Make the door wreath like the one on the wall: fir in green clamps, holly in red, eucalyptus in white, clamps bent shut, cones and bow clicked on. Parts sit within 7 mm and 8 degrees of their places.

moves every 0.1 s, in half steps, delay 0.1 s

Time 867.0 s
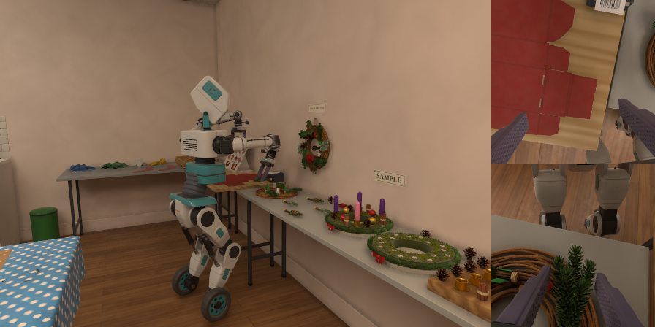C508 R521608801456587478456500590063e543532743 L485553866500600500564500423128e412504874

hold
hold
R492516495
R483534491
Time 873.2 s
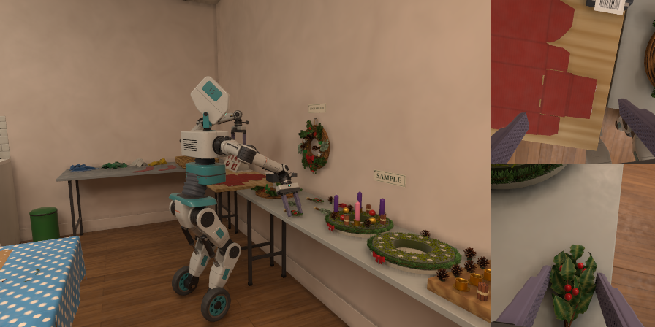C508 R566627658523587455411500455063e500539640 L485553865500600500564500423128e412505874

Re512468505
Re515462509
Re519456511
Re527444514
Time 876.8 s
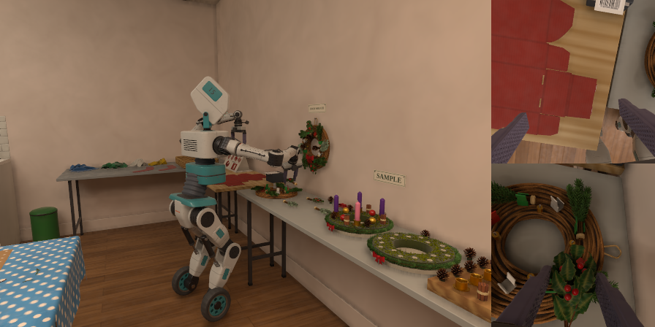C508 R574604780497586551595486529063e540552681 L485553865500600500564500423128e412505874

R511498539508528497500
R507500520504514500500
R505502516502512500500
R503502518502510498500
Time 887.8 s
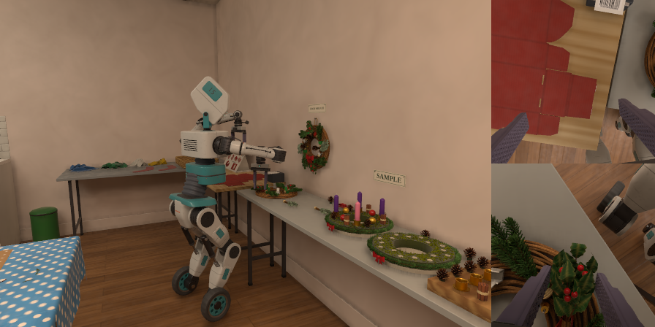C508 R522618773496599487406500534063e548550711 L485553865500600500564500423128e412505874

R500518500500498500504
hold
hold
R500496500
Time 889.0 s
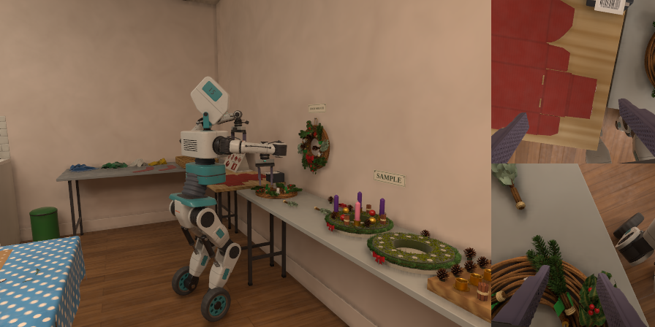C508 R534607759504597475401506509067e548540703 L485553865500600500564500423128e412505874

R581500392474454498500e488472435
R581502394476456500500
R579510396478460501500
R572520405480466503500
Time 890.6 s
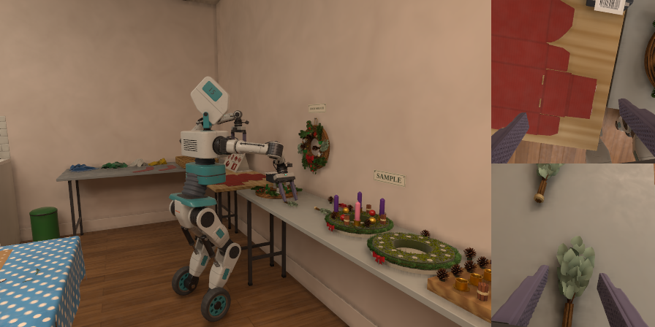C508 R568623711521587454409500458070e538539673 L485553865500600500564500423128e412505874

R509514479
hold
hold
R500498502500500500496
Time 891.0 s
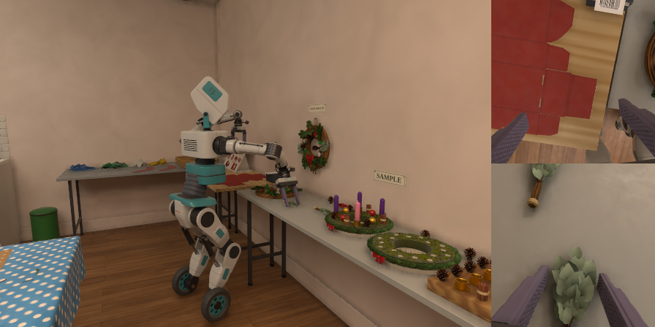C508 R570627706521587455409500458067e536539670 L485553865500600500564500423128e412505874

hold
R500500500500500500496
R500500500
R500496500
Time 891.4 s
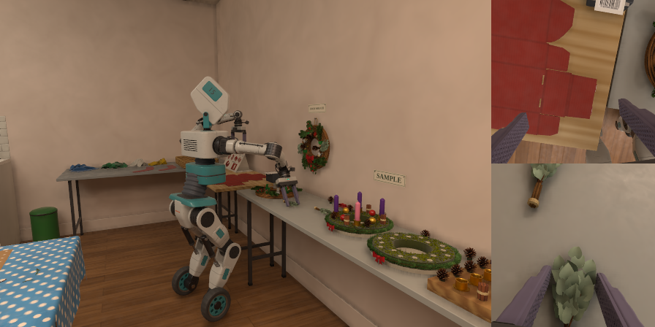C508 R570627706521587455409500458063e536539670 L485553865500600500564500423128e412505874

R500482500
R500460500
R500426500
R501402508498496500500
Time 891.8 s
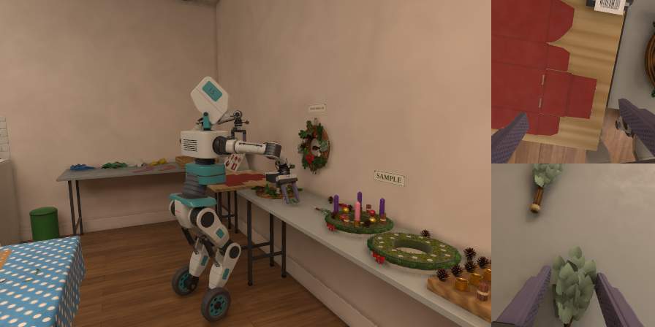C508 R570623706521587455409500458063e536539669 L485553865500600500564500423128e412505874

R497414542498482500500
R498440582498464500500e529484540
R498470612498452500500e541484565 Le498496500
R494492625500446500500
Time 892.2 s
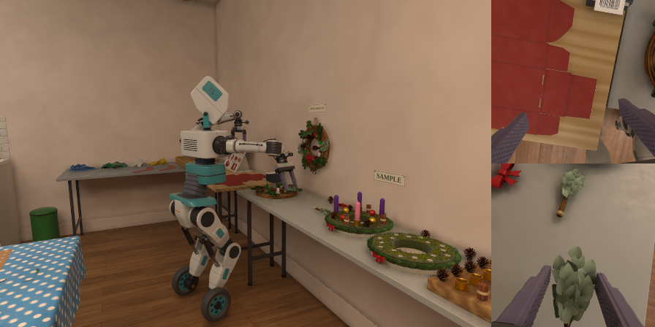C508 R570605716527587459416500446063e537535671 L485553865500600500564500423128e412504874

R495500629500444500500
R495502631502444500500
R493508627502448500500
R494514617502456500500
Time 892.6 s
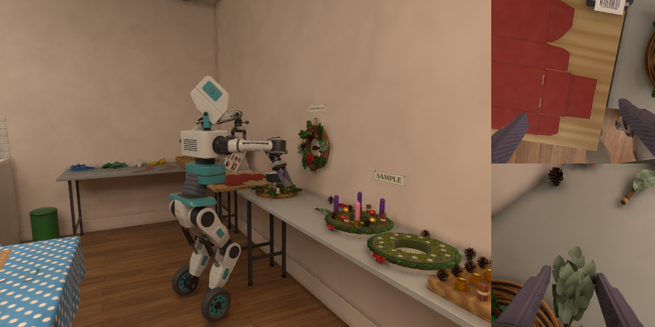C508 R569604747543586475449500414063e545534688 L485553865500600500564500423128e412504874

R496518584500470500500e514500557
R497520548500486500500e509502538
R499514522502496500500e503502516
hold
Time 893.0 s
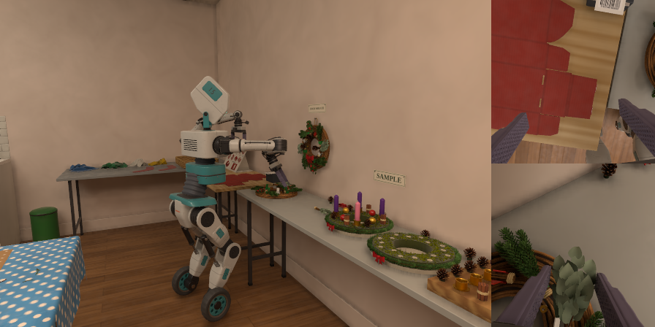C508 R568608763547586483466500406063e548535701 L485553865500600500564500423128e412504874

hold
hold
R510514493
R521532491
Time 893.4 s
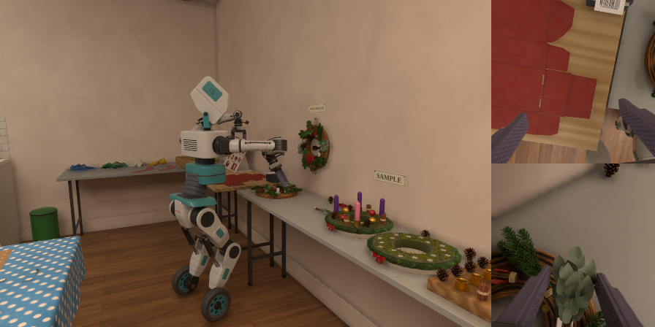C508 R568609763547587484466501406063e548535702 L485553865500600500564500423128e412504874

R523546490
R516552493
R508544495
R502532498500500500510
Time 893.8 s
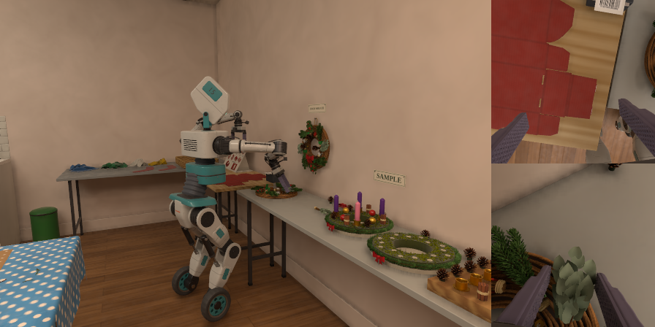C508 R572617761547587483466500406063e548538701 L485553865500600500564500423128e412504874

R500516500500500500505
hold
R500500500
hold
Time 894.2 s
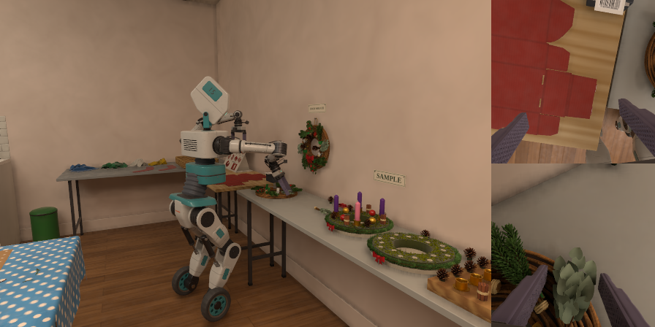C508 R572622761547586483466500406073e548540701 L485553865500600500564500423128e412504874

hold
R498498500
R490484505
R482464505
R478438494500506500500
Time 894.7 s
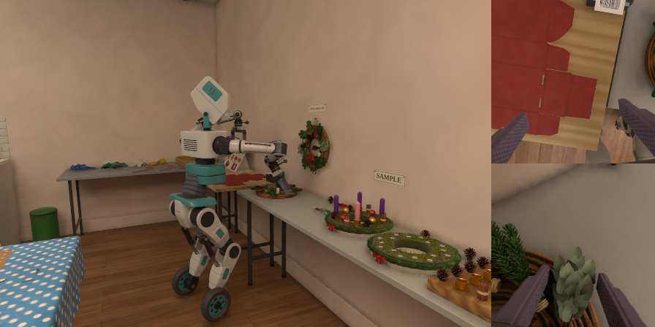C508 R572621761547586483466500406068e548540701 L485553865500600500564500423128e412504874

R480424471500514500500
R508446435500524500500
R537480399500534500500
R554498384500538502500
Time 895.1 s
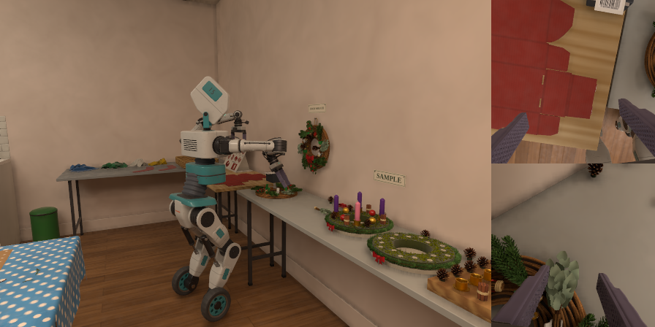C508 R569607755546586479457501410068e547535695 L485553866500600500564500423128e412504874

R556500384500538500500
R556500384498538500500
R556502384498538500503
R554502384500536500500
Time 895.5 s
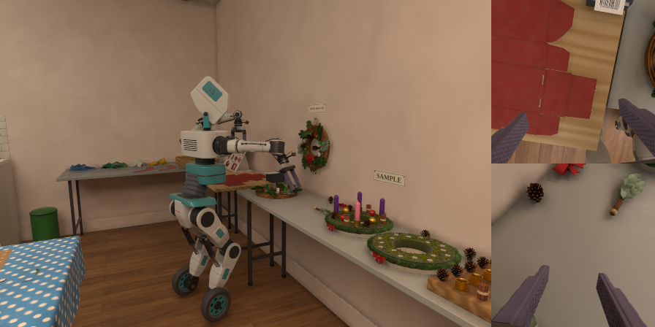C508 R581607729537587467433500426068e542535679 L485553865500600500564500423128e412504874

R554500384500536498500
R554498386498538498500
R553502388498536500500
R551512392500532500500
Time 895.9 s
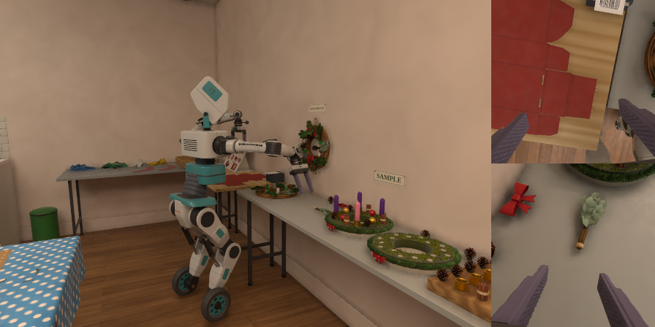C508 R593607704526587458415500448071e536536669 L485553865500600500564500423128e412504874

R545522401500528498500e495498492
R531528430500518498500
R517528461
R509518485498500498500
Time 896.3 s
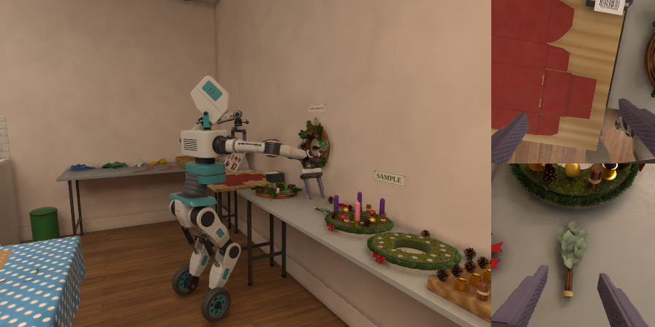C508 R602610684517587454406500466071e535536667 L485553865500600500564500423128e412504874

hold
R500502502
R500500502500500500500
R500500500
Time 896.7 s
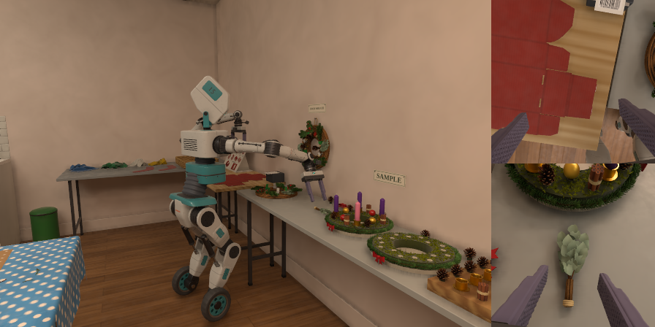C508 R603614681517587453406500467071e535536667 L485553865500600500564500423128e412504874

R500502500
R503508492500498500500
R511518479500494500500
R518530465500492500500
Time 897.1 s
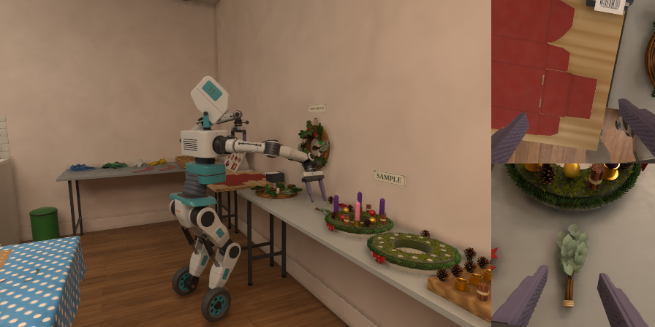C508 R603614681517587453406500466071e535536667 L485553865500600500564500423128e412504874

R523540456500492500500
R523544454500494500500
R519542459
R516530467
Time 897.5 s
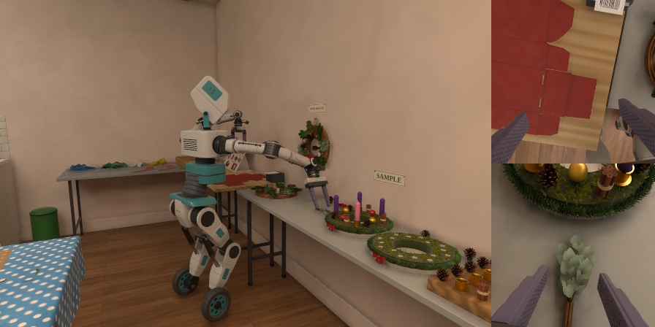C508 R608622672519587454408500461071e534538667 L485553865500600500564500423128e412504874

R512518475500498500496
R505508486
hold
R500498500500500498496
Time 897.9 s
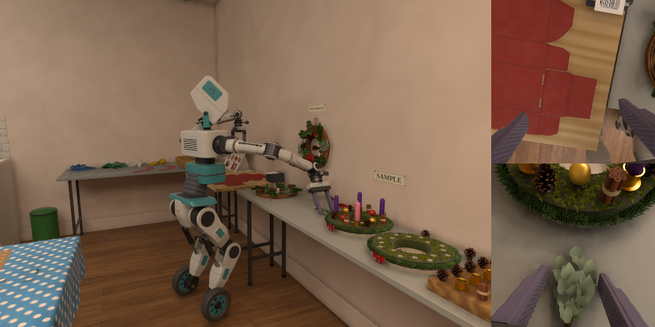C508 R610627666519587454408500460067e535539668 L485553865500600500564500423128e412504874

hold
R500500500500500500496
hold
hold
R500496500
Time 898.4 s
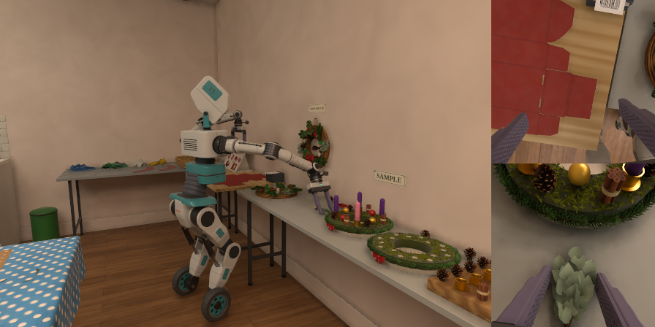C508 R610627666520587454408500460063e535539667 L485553865500600500564500423128e412504874

R500480500
R500458500
R498424502
R494400506500504500500
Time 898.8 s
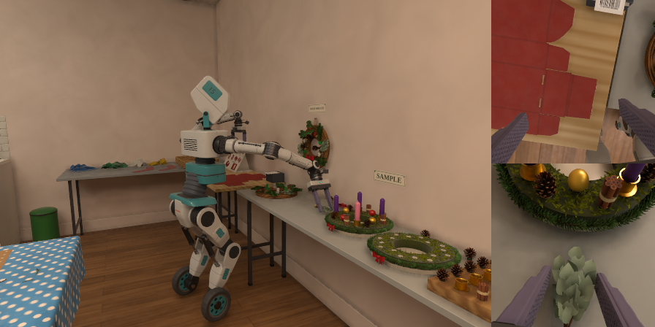C508 R610624666520587454408500460063e534538666 L485553865500600500564500423128e412504874

R473414538502520500500
R447444572502536500500
R430474595500544500500
R423492603500550500500e531494544 Le500500498
